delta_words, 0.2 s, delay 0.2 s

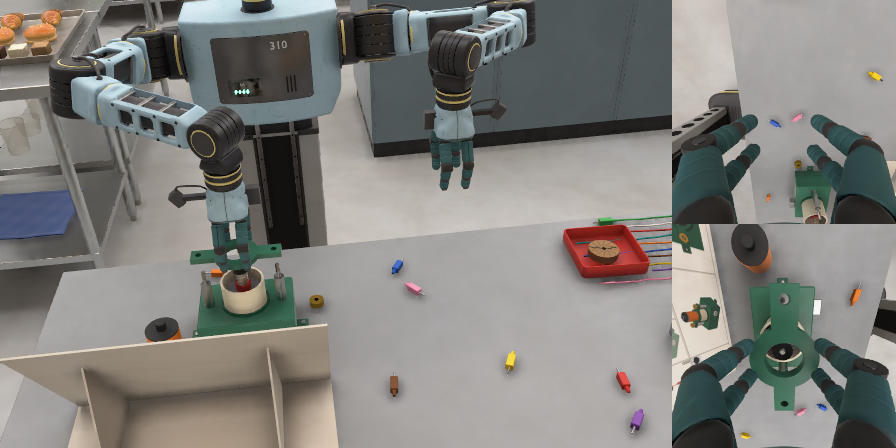R -213 700 946, -1 100 1, -9 -1 100, 61, tips 19 -38 131, 19 39 131, -19 39 131, -19 -38 131. L 166 649 1080, 0 100 0, 8 0 -100, 54, tips 19 35 131, 19 -35 131, -19 -35 131, -19 34 131. Base. Camera 885, -3 57 82, 100 6 0

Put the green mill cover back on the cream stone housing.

R right 3 down 13 near 2 tipaway 0 close 14t500516497i500476495m500474495r500524495 L left 1 open 1t500499500i500500500m500500500r500500500 B500500500
